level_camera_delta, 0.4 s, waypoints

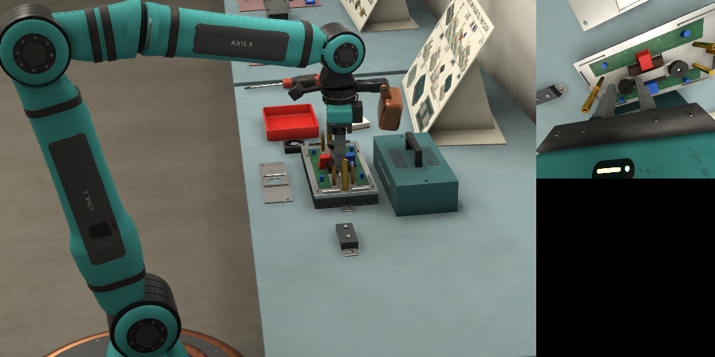R 104 712 1562, 0 100 0, 6 0 100, 34. Base. Camera 782, -2 43 90, 100 5 0

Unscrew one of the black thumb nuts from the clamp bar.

R500500501499616500500 B500499500
